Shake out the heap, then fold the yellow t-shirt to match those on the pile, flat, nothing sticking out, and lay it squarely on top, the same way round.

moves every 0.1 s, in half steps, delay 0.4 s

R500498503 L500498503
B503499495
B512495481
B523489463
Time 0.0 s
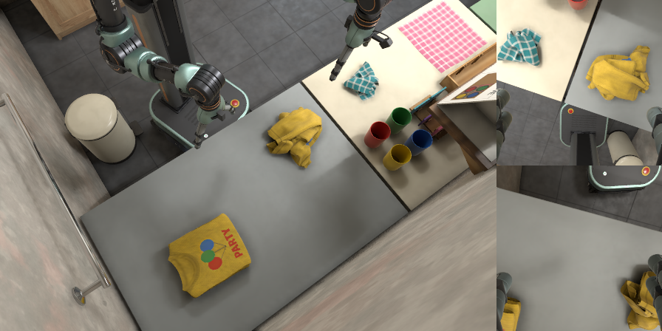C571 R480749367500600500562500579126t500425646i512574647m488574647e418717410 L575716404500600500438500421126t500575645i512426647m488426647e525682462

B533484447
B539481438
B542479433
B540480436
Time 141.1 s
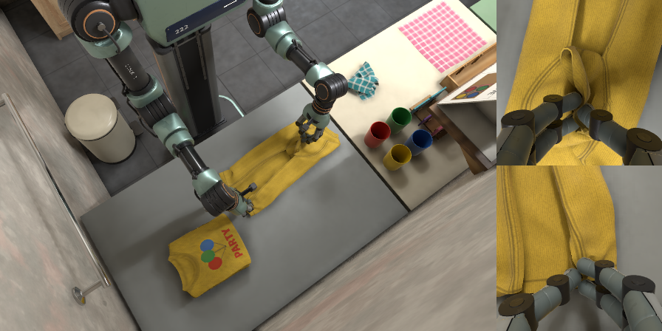C571 R502788319529594519555500417000t500493647i512506648m488506647e440730373 L553784374482596478425500566000t500507646i512494647m488494647e519732453

hold
hold
hold
hold
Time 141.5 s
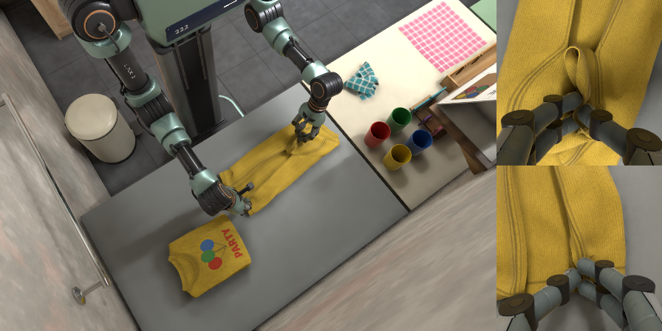C571 R501791321531593521555500417000t500493647i512506648m488506647e438730374 L551789377481595476422500562000t500507646i512494647m488494647e517732457

hold
R495500504 L501500498
R494502506 L504502493
R493504507 L505504492
R494504506 L505504492
R494502506 L504502493
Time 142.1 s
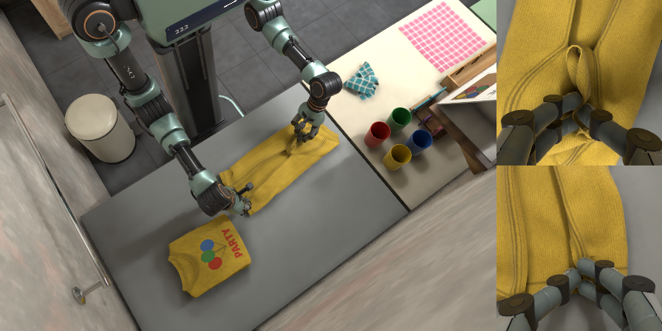C571 R501791321531593521555500417000t500493647i512506648m488506647e438730374 L551789378481595476422500562000t500507646i512494647m488494647e517732458

R495500504 L503502495
R495500504 L502502497
Ri500492497 L501500498m500509496
R498500503t500502498i500499498m500501499 L501498498t500496497i500503497m500502498
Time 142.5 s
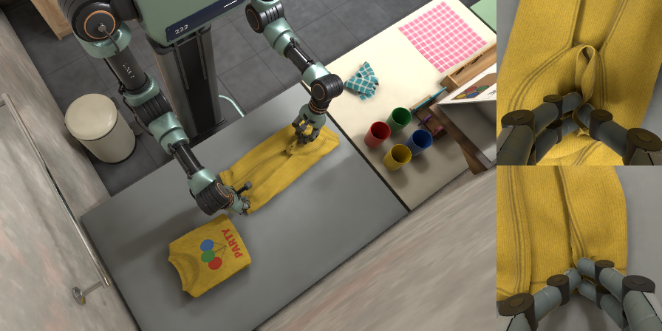C571 R500792322531593521555500417000t500493647i512506648m488506647e437731375 L552790376481595476422500562000t500507646i512494647m488494647e518732456

Rt500490499i500510499m500511500 Lt500509500i500491499m500490500
Rt500482499i500518499m500518500 Lt500518500i500482499m500482500
Rt500482499i500518499m500517499 Lt500520500i500481500m500481500
Rm500511500 Lt500513500i500487500m500487500
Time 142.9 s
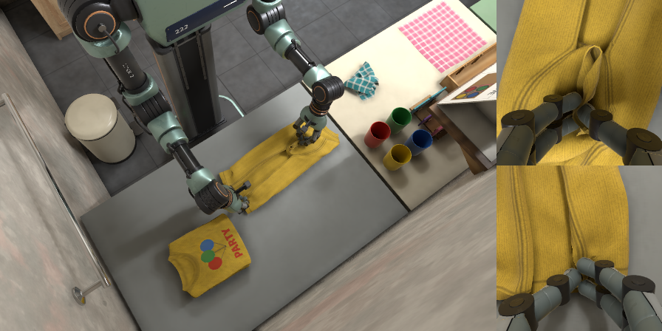C571 R499792322531593521555500417000t500493647i512506648m488506647e436731375 L552791375481595476422500562000t500507646i512494647m488494647e519732455

Rt500495500 Lt500505500m500494500
Rm500502500
hold
hold
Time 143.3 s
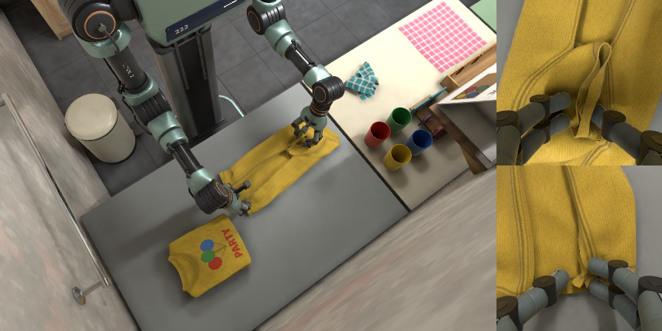C571 R499792322531593521555500417024t500479646i512519647m488520647e436731375 L553791375481595476422500562024t500521645i512480646m488481646e519732455

hold
hold
hold
hold
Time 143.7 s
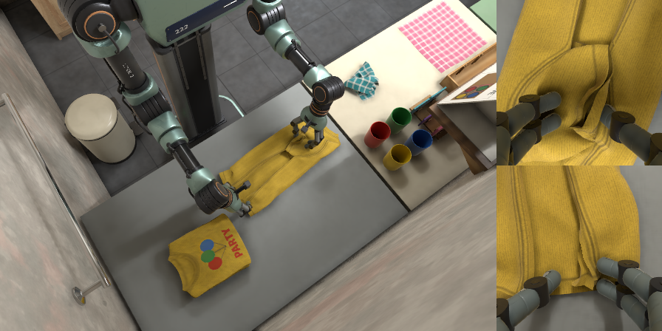C571 R499792322531593521555500417034t500474646i512525646m488524647e436731375 L553791375481595476422500562034t500526645i512475646m488475646e519732455

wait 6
R498498503t500503499i500499500m500499500 L497494505
R496496507t500506498i500496499m500496499 L496488507
R495496508t500502500i500499500m500499500 L493488510
R493496510t500505499i500496499m500496499 L492492512
R493496510t500498501i500500501m500500501 L490496512
R493496510 L488496514
R495498508 L486498515
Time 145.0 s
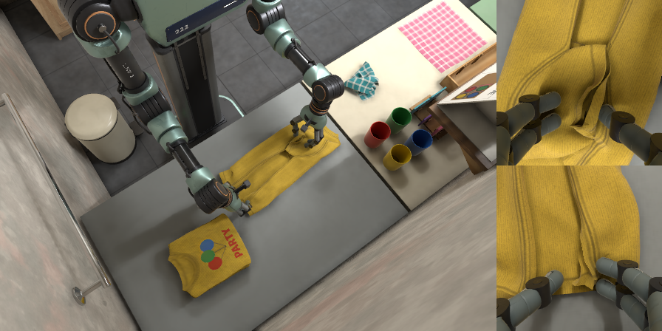C571 R499792323531593521556500417029t500477645i512523646m488523646e436731376 L552789375481595476422500562035t500526645i512474646m488475646e519732455

R495498508m500501500 L485498516
R493498510 L482498517
R492498512 L481498518
R492498512 L481500518
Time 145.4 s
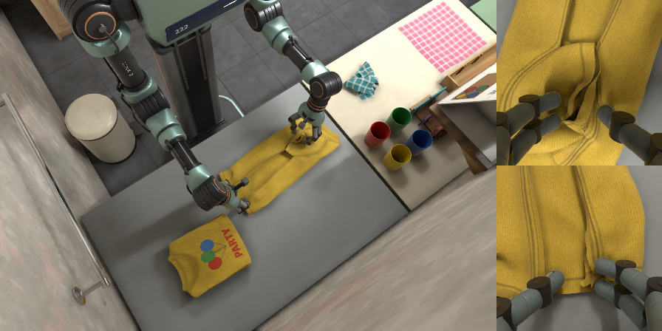C571 R498792325531593521555500417029t500477645i512523647m488522647e435731378 L550789378481595476422500562035t500526645i512474646m488475646e517732458

R493498510 L483498518
R495498508 L486498517
R493498507 L487498516
R493490507 L491492513
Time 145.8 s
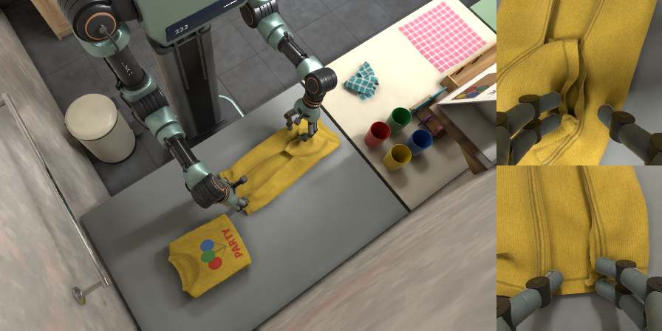C571 R496792326531593521555500417030t500476645i512523647m488523647e434732379 L547789381481595476422500562035t500526645i512474646m488475646e513732461

R491482506 L494482513
R491472503 L498474513
R489468502t500496500i500504500m500504500 L503470514500498500500t500505500i500496500m500495500
R487468501499500502500t500495500i500505500m500505500 L509470511501494498500t500508500i500492500m500492500
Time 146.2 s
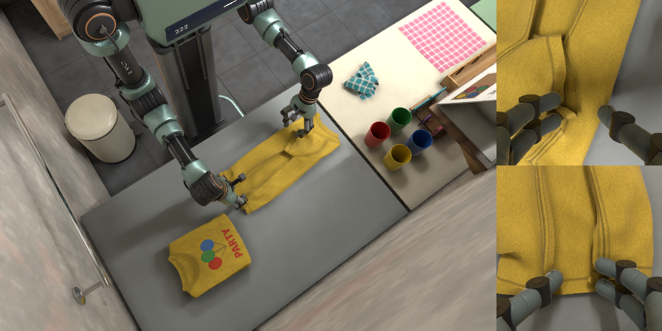C571 R495791328531593521555500417030t500476645i512523647m488523647e433732381 L544789384481595476422500562035t500526645i512474646m488475646e510731464

R487470501497500505500 L512474510503492499500i500493500
R484470499497500505500 L518474509503490499500
R482470498497500505500 L524474514504488498500
R481470497497498505500 L531474515504488498500
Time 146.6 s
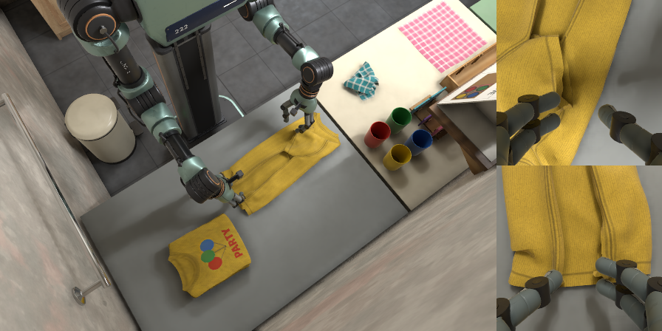C571 R493786328531593521555500417034t500474646i512525647m488525647e431732382 L544783387481595476421500561039t500529645i512473646m488473646e510730466

R479470496497500505500 L535474516504488498500
R477470495497500505500 L541474515504488498500
R477468492497500505500 L547474516502488497500
R473468490497500505500 L552474515502488497500
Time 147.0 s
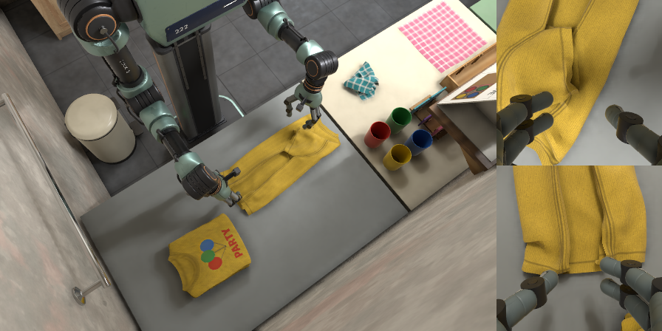C571 R490780328528594519555500417040t500471646i512528647m488528647e430732383 L549778389485596477416500555050t500534645i512467646m488467646e514731468

R473470490497500505500 L551478514503490499500
R482480495 L534484510503494499500
R494492498 L513494506
hold
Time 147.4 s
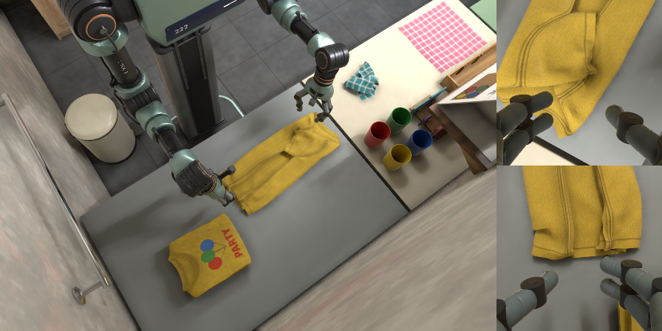C571 R486774326525596516556500417040t500471646i512528647m488528647e428732382 L558773392488597478412500548050t500534645i512467646m488467646e525730473

hold
hold
hold
R498498503499508497500t500492500i500508500m500508500 L503500499502486501500t500495500i500505500m500505500
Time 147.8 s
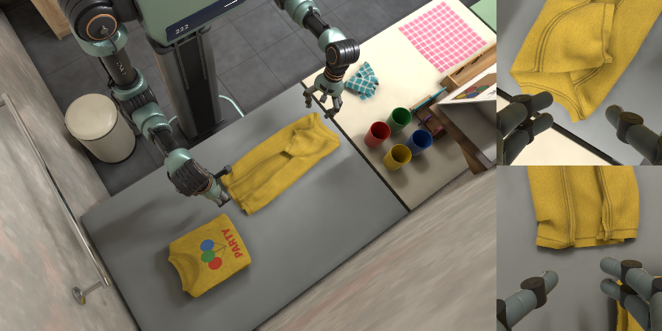C571 R483771325523596515556500417040t500471646i512528647m488528647e426732380 L564771393489597479410500544050t500534645i512467646m488467646e535728476

R497496508502516494500t500490500i500510500m500510500 L507504497504472501500
R496496509502522494500 L508504496506466499500t500495500m500505500
R495496508502522494500 L506504494506466499500t500495500i500505500m500505500
R495496508502522494500 L506504494506466502500t500498500i500501500m500502500
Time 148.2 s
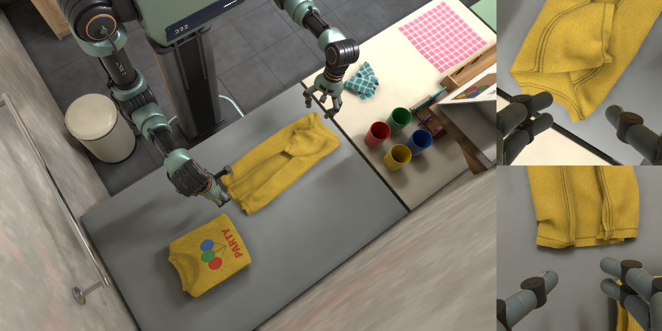C571 R483771325523596515555500417041t500471646i512528647m488528647e426732380 L564771393489597479410500544050t500534645i512467646m488467646e535728476

R496496509502522494500 L508506496506466502500t500494498i500504499m500504499
R498496511503522492500 L509506497507466500500t500498500i500501500m500501500
R496496509503520492500 L509506497506466499500t500495499i500504499m500504499
R495496508500520493500 L507504497506466499500t500500501i500500501m500501500
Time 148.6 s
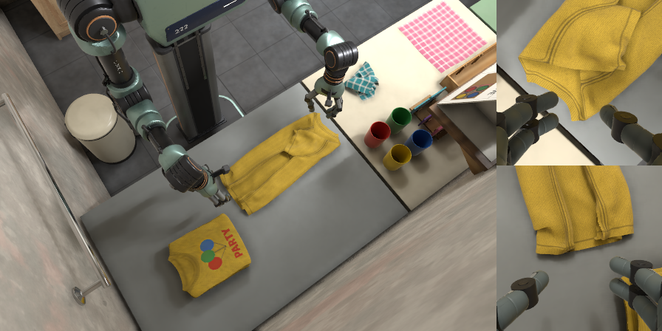C571 R482771326529595512542499409059t500462645i512537647m488537647e422732383 L566772392494598481402498521038t500528645i512473646m488473646e533729473

R495496508500522493500 L507504497506466502500t500502501i500500501m500500501
R496496509502522494500 L508504496506466502500
R499496509502522494500 L509506494507466500500
R499496509502522494500 L508506496507466500500
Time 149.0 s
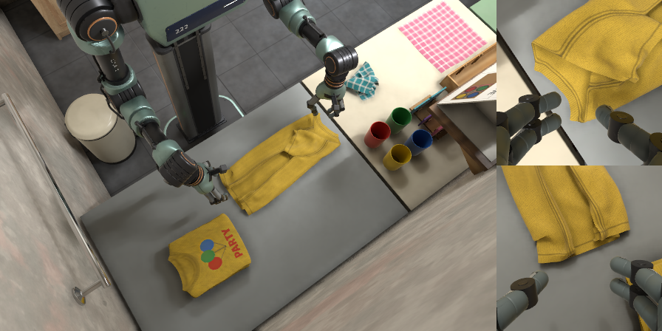C571 R482770328535593509528499404059t500461645i512538647m488538647e417732386 L568774391498599484400497497031t500524645i512475646m488476646e531730469

R496496509502522494500 L508504496506466499500
R495496511502522494500 L509504497506466499500
R496496509500522493500 L508506496506466502500
R496496509501522491500 L508504496506466502500
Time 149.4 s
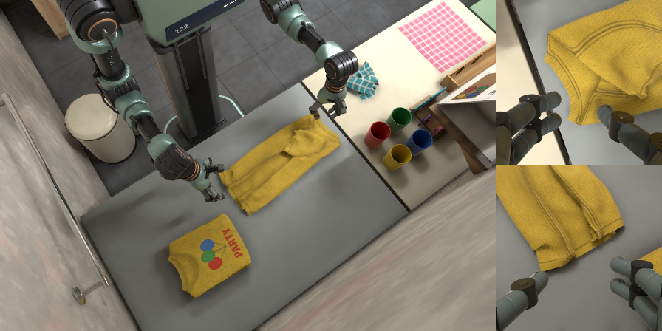C571 R482769329540592504513498401059t500461645i512538647m488538647e413732390 L570775390501599489404498473034t500526646i512475647m488475647e530731465

R497498508502520494500 L508504496506468499500
R498498506501512496500 L504502498503480499500
hold
hold
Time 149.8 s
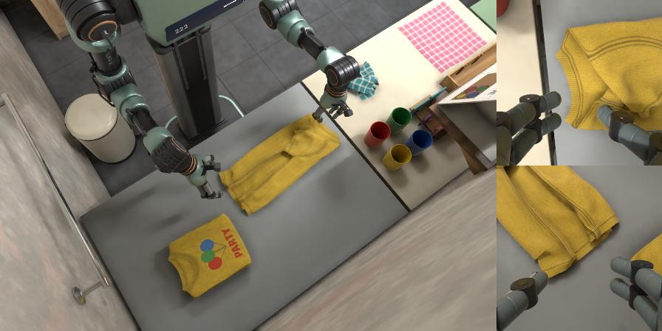C571 R481769331545589497497499400059t500461645i512538647m488538647e409731395 L572777389502600493414499450034t500526646i512475647m488475647e529732460

hold
L501498503
L504498505 B500499498
L506498509500498500500 B499499496
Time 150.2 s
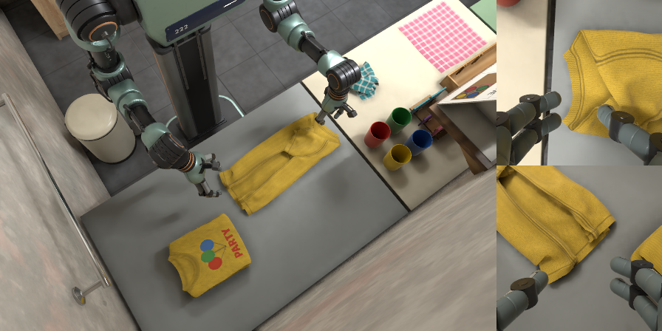C571 R481769332547588495489500401059t500461645i512538647m488538647e407730398 L573777389503600496420500440034t500526646i512475647m488475647e529732457

L507498512 B498498494
L509498515500496500500 B498498492
L512498518500496500500 B498497489
L516498520500496500500 B497496487
L518500521500494500500 B496496486
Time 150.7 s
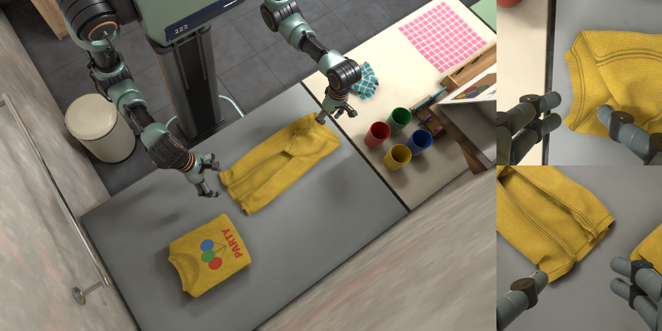C571 R480769331547588494489500401059t500461645i512538647m488538647e407730398 L573777389503600496420500440034t500526646i512475647m488475647e530732458

L520498524500492500500 B496495484
L523498528500492500500 B496495482
L527498529500494500500 B495494481
L526498531500492500500 B495495480
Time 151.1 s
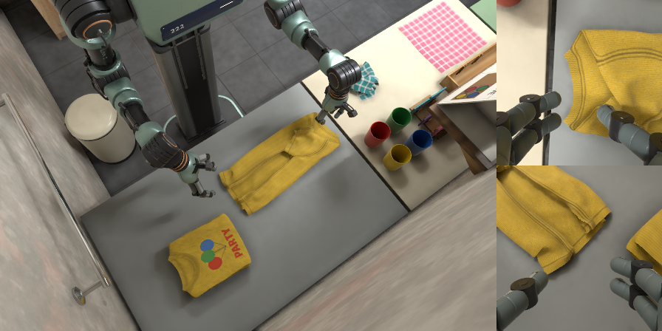C571 R476769331546588493486500401059t500461645i512538647m488538647e404730400 L573777389503600496420500440034t500526646i512475647m488475647e533731460

L527498533500492500500 B494494478
L531498536500490500500 B494494476
L531498536500490500500 B494493476
L531498537498490499500 B494493476
